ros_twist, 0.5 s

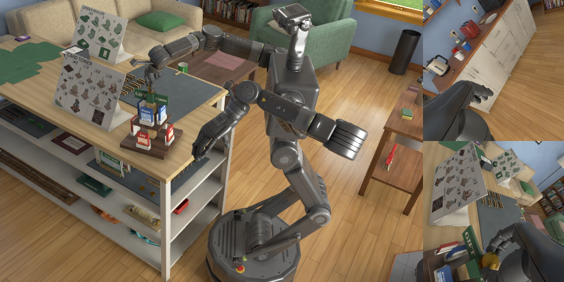R 580 -112 307, 0 0 -100, 41 -91 0, 22, tips 16 28 124, 24 65 125, 5 65 125, -10 42 56, -22 42 51. L 277 430 415, 0 0 -100, -86 -51 0, 96, tips 15 12 123, 21 -106 124, 4 -106 125, -13 -107 122, -28 -104 102. Base. Camera 266 1403 1183, 1 -80 -60, -100 -7 7

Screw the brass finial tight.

right_twist: {linear: {x: 0.000, y: 0.001, z: 0.001}, angular: {x: -0.01, y: 0.00, z: -0.77}}
right_gripper: {position: 0.025}
right_thumb: {thumb_x: -0.003, thumb_y: -0.051, thumb_z: 0.017}
right_index: {index_x: 0.005, index_y: 0.030, index_z: 0.008}
right_middle: {middle_x: -0.001, middle_y: 0.027, middle_z: 0.010}
right_ring: {ring_x: 0.000, ring_y: -0.003, ring_z: 0.000}
right_little: {little_x: 0.000, little_y: 0.000, little_z: 0.000}
left_twist: {linear: {x: 0.000, y: 0.000, z: 0.000}, angular: {x: 0.00, y: 0.00, z: 0.00}}
left_gripper: {position: 0.096}
left_thumb: {thumb_x: 0.000, thumb_y: 0.000, thumb_z: 0.000}
left_index: {index_x: 0.000, index_y: 0.000, index_z: 0.000}
left_middle: {middle_x: 0.000, middle_y: 0.000, middle_z: 0.000}
left_ring: {ring_x: 0.000, ring_y: 0.000, ring_z: 0.000}
left_little: {little_x: 0.000, little_y: 0.000, little_z: 0.000}
cmd_vel: {linear: {x: 0.000, y: 0.000}, angular: {z: 0.000}}
